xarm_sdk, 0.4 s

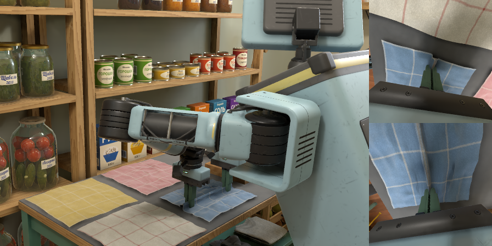R 392 -86 13, 0 1 -100, 100 3 0, 2. L 398 94 13, 1 0 -100, 100 2 1, 2. Base. Camera -386 1015 575, 64 -73 -25, -74 -67 3
right.set_servo_cartesian([391.9, -85.8, 13.4, 179.9, -0.7, 91.5])
right.set_gripper_position(15)
left.set_servo_cartesian([398.4, 94.3, 13.2, 179.6, 0.2, 90.9])
left.set_gripper_position(15)
base.move(0.0, 0.0, 0.0)

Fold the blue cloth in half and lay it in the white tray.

right.set_servo_cartesian([392.4, -86.2, 26.6, 180.1, -0.7, 91.4])
right.set_gripper_position(20)
left.set_servo_cartesian([398.9, 95.2, 26.4, 179.5, 0.2, 90.8])
left.set_gripper_position(26)
base.move(0.0, 0.1, 0.0)
